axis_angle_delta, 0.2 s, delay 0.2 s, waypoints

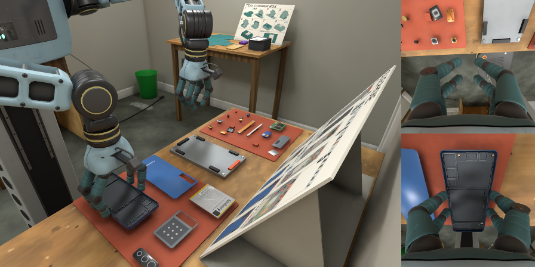R 493 -91 36, 0 0 -100, -13 -99 0, 71, tips 19 -42 131, 19 44 131, -19 44 131, -19 -43 131. L 459 257 99, -9 2 -100, -21 -98 0, 21, tips 19 18 131, 19 -18 131, -19 -18 131, -19 18 131. Base. Camera 838 -326 405, -45 73 -51, 86 51 -2

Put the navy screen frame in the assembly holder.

right position: 0.0 0.0 0.4; rotation: -0.77 0.64 -0.01 0.5; gripper: 5.6; thumb: 0.0 1.2 -0.1; index: 0.0 -1.9 -0.1; middle: 0.0 -1.8 -0.1; ring: 0.0 1.7 -0.1
left gripper: 2.1; thumb: 0.0 0.0 0.0; index: 0.0 0.0 0.0; middle: 0.0 0.0 0.0; ring: 0.0 0.0 0.0
